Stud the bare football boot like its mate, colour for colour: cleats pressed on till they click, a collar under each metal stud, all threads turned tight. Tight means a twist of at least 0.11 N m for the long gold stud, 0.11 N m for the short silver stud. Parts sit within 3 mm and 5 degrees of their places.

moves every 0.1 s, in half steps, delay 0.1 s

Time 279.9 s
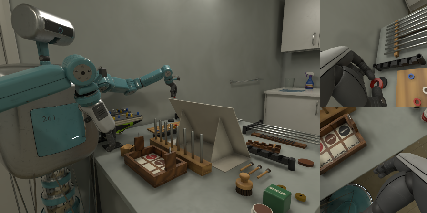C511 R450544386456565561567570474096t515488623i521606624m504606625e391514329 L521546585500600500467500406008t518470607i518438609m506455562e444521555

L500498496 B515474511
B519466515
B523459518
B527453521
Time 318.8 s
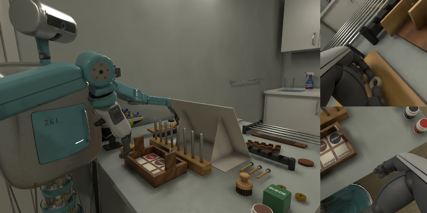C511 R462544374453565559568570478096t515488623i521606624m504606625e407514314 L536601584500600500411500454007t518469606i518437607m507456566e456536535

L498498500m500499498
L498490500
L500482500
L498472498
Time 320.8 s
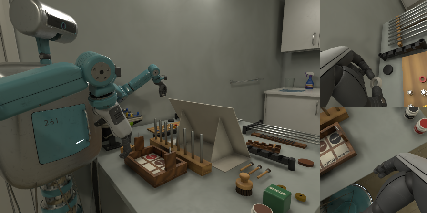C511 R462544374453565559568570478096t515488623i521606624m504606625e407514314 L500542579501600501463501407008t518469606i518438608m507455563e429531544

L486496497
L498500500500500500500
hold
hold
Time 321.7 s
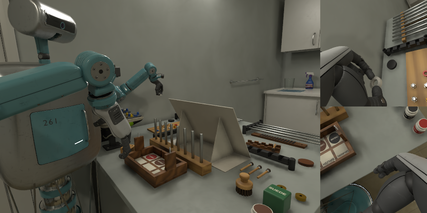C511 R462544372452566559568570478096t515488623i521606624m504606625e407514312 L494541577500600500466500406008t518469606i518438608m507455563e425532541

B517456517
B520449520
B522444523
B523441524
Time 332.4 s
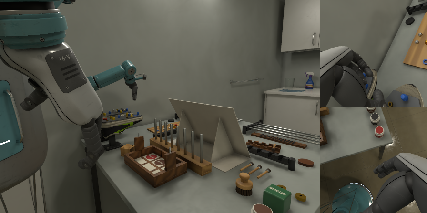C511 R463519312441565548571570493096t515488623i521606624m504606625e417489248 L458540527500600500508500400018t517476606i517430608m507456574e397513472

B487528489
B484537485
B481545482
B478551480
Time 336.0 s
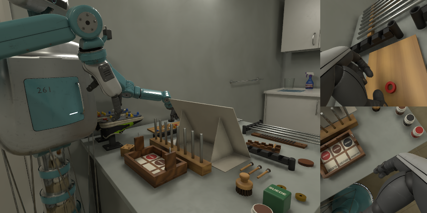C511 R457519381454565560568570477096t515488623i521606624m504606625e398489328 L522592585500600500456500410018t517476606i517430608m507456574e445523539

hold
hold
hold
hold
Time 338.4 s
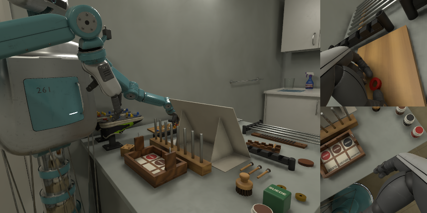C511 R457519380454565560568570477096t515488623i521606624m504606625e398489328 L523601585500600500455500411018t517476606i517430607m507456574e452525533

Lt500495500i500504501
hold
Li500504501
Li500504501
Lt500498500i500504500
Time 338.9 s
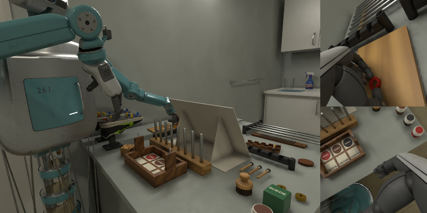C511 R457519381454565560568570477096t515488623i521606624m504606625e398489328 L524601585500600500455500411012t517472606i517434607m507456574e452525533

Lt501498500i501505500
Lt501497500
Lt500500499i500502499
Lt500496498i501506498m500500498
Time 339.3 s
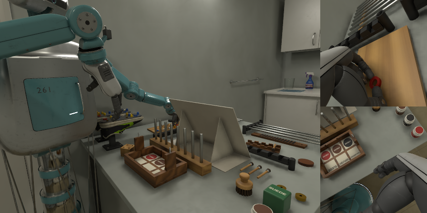C511 R457519381454565560568570477096t515488623i521606624m504606625e398489328 L524601585500600500455500411009t518470606i518436608m507456574e452525533

Lt501491496i502510496m500500497
Lt501490496m500500497
Lt501489496i501510496m500500497
Lm500500497
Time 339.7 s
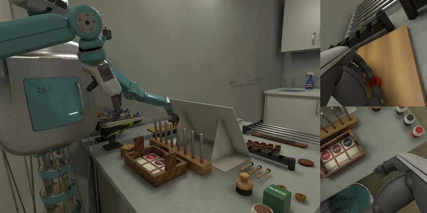C511 R457519380454565560568570477096t515488623i521606624m504606625e398489328 L523601585500600500455500411007t517469606i518437607m507456571e452525533

Li502511496m500500497
Lm500500497
hold
Lm500500497
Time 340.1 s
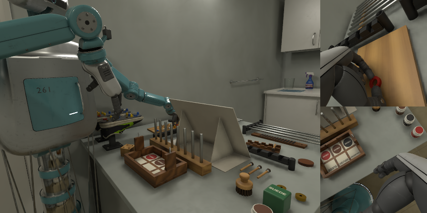C511 R457519381454565560568570477096t515488623i521606624m504606625e398489328 L523601585500600500455500411007t517469606i518437607m507456567e452525533

hold
hold
L498502498m500499498
L498496498
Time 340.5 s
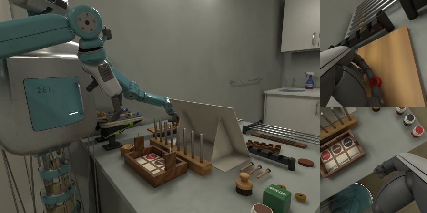C511 R457519381454565560568570477096t515488623i521606624m504606625e398489328 L523601585500600500455500411007t517469606i518437607m507456564e452525533

L498488498
L500478500t502493496i501507496
L500466500t501496498i500504498
L498454500
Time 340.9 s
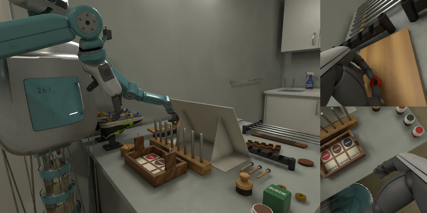C511 R457519381454565560568570477096t515488623i521606624m504606625e398489328 L523598585500600500455500411008t517469607i518437608m507455563e449525535

L492438497
L488422495500502500500
L483408493t501494497i501506498
L481404494500502500500t501492496i501507497e457470538
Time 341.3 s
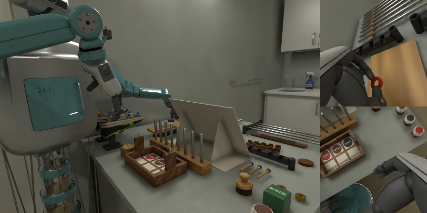C511 R457519381454565560568570477096t515488623i521606624m504606625e398489328 L521584584500600500454500411008t518469607i518437608m507455563e442522541

L481402494t501491496i501508497
L483402493500502500500t501490496i502509496
L481402492498504500500t501489495i502510495
L481404494t501488494i502511494
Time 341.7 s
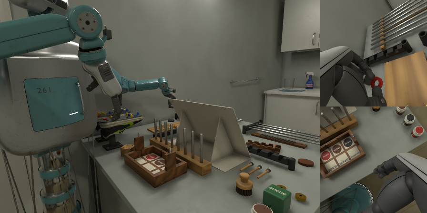C511 R457519381454565560568570477096t515488623i521606624m504606625e398489328 L518563583501600500453501412008t518469607i518438608m507455563e434517547

L481412494500502502500
L485424493
L486440495
L486456495e493486509
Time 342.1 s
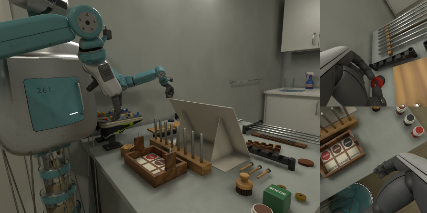C511 R457519381454565560568570477096t515488623i521606624m504606625e398489328 L514546581500600500452500413008t518469607i518438608m507455563e430513550

L490478497t501491496i502508496
L498492498t501494497i501505498
hold
hold
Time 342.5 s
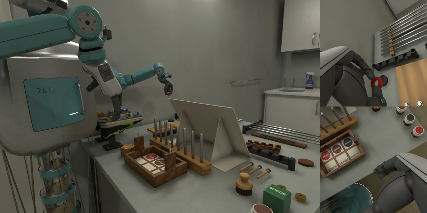C511 R457519381454565560568570477096t515488623i521606624m504606625e398489328 L512541581500600500452500413008t518469607i518438608m507455563e429512551

hold
B501497501
B504491504
B509481507
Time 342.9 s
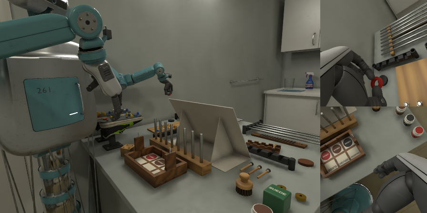C511 R457519380453566560568570477096t515488623i521606624m504606625e398489328 L512541580500600500452500412008t518469607i518438608m507455563e429512551

B513471511
B517462515
B521455518
B524450521
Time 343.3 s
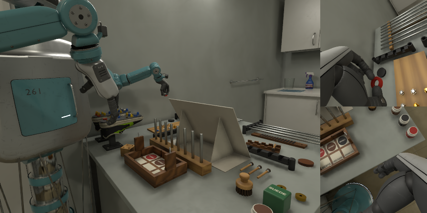C511 R456519369451566558569570479096t515488623i521606624m504606625e399489316 L504541571500600500455500411008t518469607i518438608m507455563e424512540

B526445523
B528442524
B528440524
B528440524
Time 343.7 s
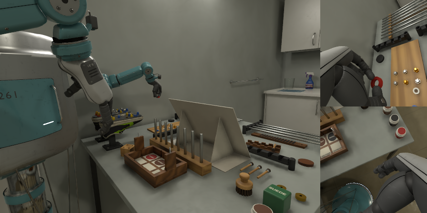C511 R457519348447565554570570484096t515488623i521606624m504606625e404489292 L490541552500600500462500408008t518469607i518438608m507455563e413512517

B527442523
B526446522
B523451520
B520457518
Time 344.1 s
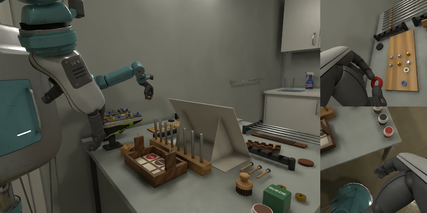C511 R460519326444565550571570489096t515488623i521606624m504606625e410489267 L478541533500600500468500405008t518469607i518438608m507455563e403512492

B516465514
B512473511
B508482507
B504492503
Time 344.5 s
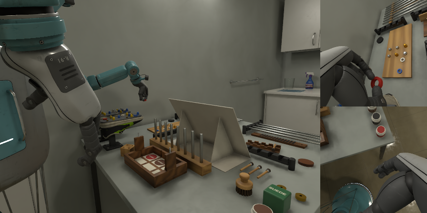C511 R462519314442565548571570492096t515488623i521606624m504606625e415489251 L472541521500600500472500404008t518469607i518438608m507455563e398512476

hold
hold
hold
hold
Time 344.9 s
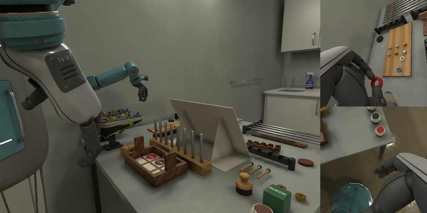C511 R462519314442565548571570492096t515488623i521606624m504606625e416489249 L471541521500600500472500404008t518469607i518438608m507455563e397512474

hold
hold
hold
L481500490
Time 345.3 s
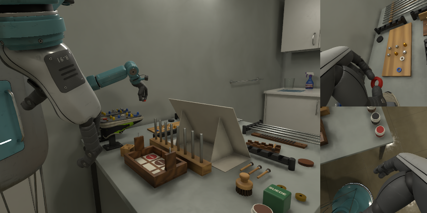C511 R462519313442565548571570492096t515488623i521606624m504606625e416489249 L471541521500600500472500404008t518469607i518438608m507455563e397512474

L460502475500502500500
L439506463500504500500
L426510456500506500500
L415512449500508500500t500493497i501507497
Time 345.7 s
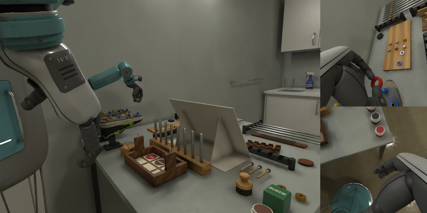C511 R462519313442565548571570492096t515488623i521606624m504606625e416489249 L462542515500600500470500405008t518469607i518438608m507455563e390515471

L411514445498510500500t500492496i501508496e406522458
L409514445498510500500t500491496i501509496e403516450
L409514445498510500500t501490495i502510495
L409516445498510502500t501488494i502511494e418528427
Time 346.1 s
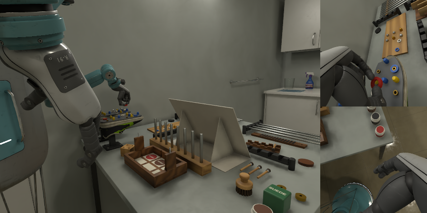C511 R462519313442565548571570492096t515488623i521606624m504606625e416489249 L444545504501600500464501407008t517469607i518438608m507455563e371520462

L411518447498508502500e427534416
L420522451498506500500e435526413
L430524458500506500500
L456534474t501490495i502510495
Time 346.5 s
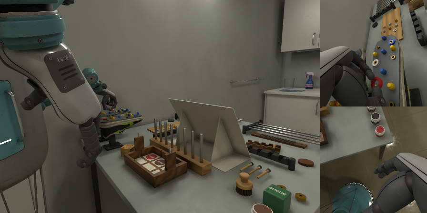C511 R462519313442565548571570492096t515488623i521606624m504606625e416489249 L426549493501600500459500409008t517469607i518438608m507455563e355526445

L481540488t500493497i501507497
L498530496t500495497i501505497
L500512500
hold
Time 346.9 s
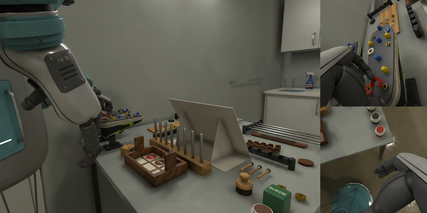C511 R462519313442565548571570492096t515488623i521606624m504606625e416489249 L422555490500600500458500409008t517469607i518438608m507455563e349528436

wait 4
L500500502
hold
L500500502
hold
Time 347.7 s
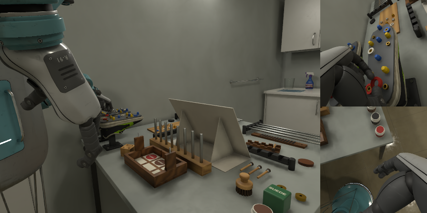C511 R462519313442565548571570492096t515488623i521606624m504606625e416489249 L422555491500600500458500409008t517469606i518437607m507455563e349528436

hold
L502514500
L504528500
L504528500
L502520500
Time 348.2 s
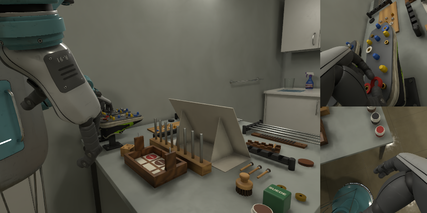C511 R462519313442565548571570492096t515488623i521606624m504606625e416489249 L422558491500600500458500409008t517469606i518437607m507455563e350529435

L500514500
L500510500
L500508500
L500506500
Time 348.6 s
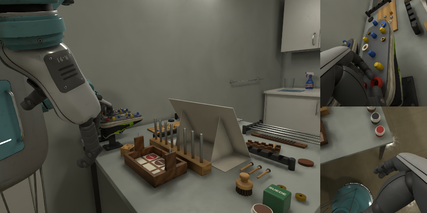C511 R462519313442565548571570492096t515488623i521606624m504606625e416489249 L422561491500600500458500409008t517469606i518437607m507455563e350530433

L500506500i501506498
L500506500
hold
Lt500494498
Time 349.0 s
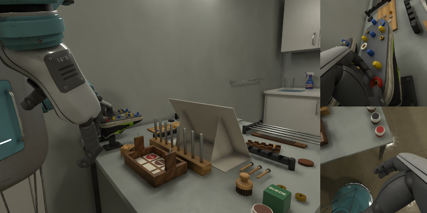C511 R462519313442565548571570492096t515488623i521606624m504606625e416489249 L422562491500600500458500409008t517469606i518437608m507455563e350531433

Lt501493497i502508496
Lt501492497i502509496
Lt501491496i502510495
Lt501490496i502511495
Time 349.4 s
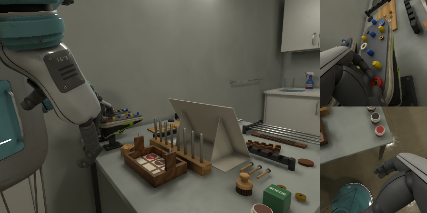C511 R462519313442565548571570492096t515488623i521606624m504606625e416489249 L422562491500600500458500409008t517469606i518437608m507455563e350531433

Lt501488495i502512494
Lt500494498i500506497
Lt500500499i499500500
Lt500501500i500499500
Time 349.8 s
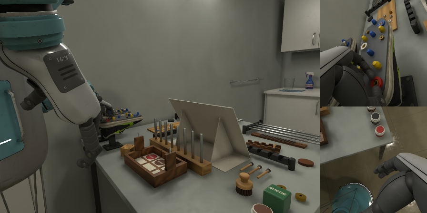C511 R462519313442565548571570492096t515488623i521606624m504606625e416489249 L422562491500600500458500409008t517469606i519437608m507455563e350531433

Lt500502500i500498500
Lt500503500i500497500
Lt500504500i500497500
Lt500504501i500495500m500501504
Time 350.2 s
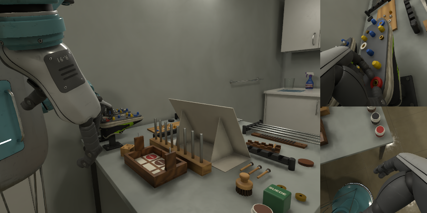C511 R462519313442565548571570492096t515488623i521606624m504606625e416489249 L422562491500600500458500409011t517471606i518435608m507455563e350531433

Li499497500m500502507
Lt500502500m500502507
Lm500500506
L500488500m500499504
